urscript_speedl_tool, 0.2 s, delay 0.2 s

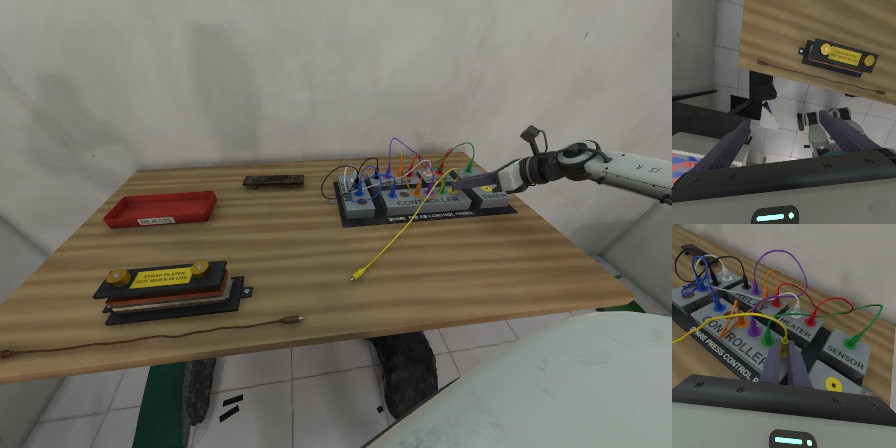R 362 376 600, -48 61 63, 80 1 60, 12. L -449 153 60, 0 100 0, 88 0 48, 128. Base. Head -29 42. Camera 440, 0 66 75, 100 0 0

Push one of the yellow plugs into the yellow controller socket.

speedl(in_tool([-0.030, -0.002, 0.016, 0.03, -0.04, -0.02]), a=5) # right
rq_move(254) # right
speedl(in_tool([0.000, 0.000, 0.000, 0.00, 0.00, 0.00]), a=5) # left
rq_move(0) # left
set_base([0.000, 0.000, 0.00])
set_head([0.00, 0.00])
